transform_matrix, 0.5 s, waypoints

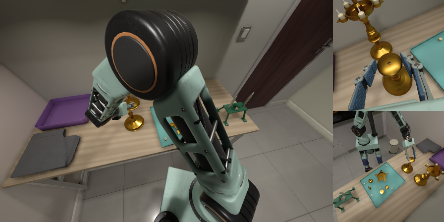R 382 486 999, 74 18 -64, 23 -97 0, 65. Base. Camera -6 151 1503, 61 13 -78, 21 -98 0
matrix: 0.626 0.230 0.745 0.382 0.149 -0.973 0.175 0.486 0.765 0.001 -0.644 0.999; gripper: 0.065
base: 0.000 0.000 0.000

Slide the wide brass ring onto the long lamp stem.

matrix: 0.617 0.231 0.753 0.384 0.147 -0.973 0.177 0.486 0.773 0.001 -0.634 0.992; gripper: 0.056
